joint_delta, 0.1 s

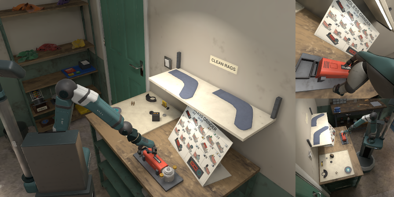R joints 93 6 134 4 0, 50 -444 101, 0 0 -100, -5 -100 0, 44, tips 15 6 124, 15 88 126, 6 43 74. Torso joints 577. Base. Camera -986 -396 1139, 84 -5 -54, -7 -100 -2

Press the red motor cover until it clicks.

R500508502490502500t500501500i500500500m500500500 B500500500
